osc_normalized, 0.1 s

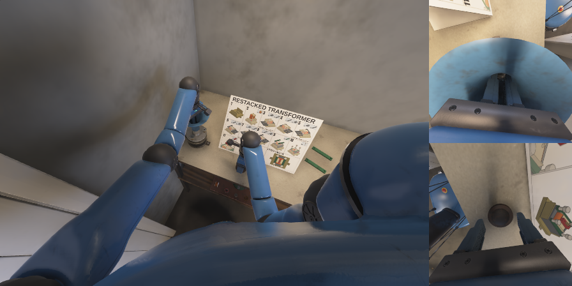R 393 -260 45, 0 0 -100, 73 -68 0, 67. L 638 -83 156, 1 0 -100, -47 88 0, 14. Base. Head -17 57. Camera 97 -21 798, 52 -16 -84, -30 -96 0

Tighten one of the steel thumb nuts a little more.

[0.000, 0.000, 0.000, 0.000, 0.000, 0.000, -0.42, 0.005, -0.002, 0.000, -0.004, -0.001, -0.350, 0.36, 0.000, 0.000, 0.000, 0.000, 0.000]
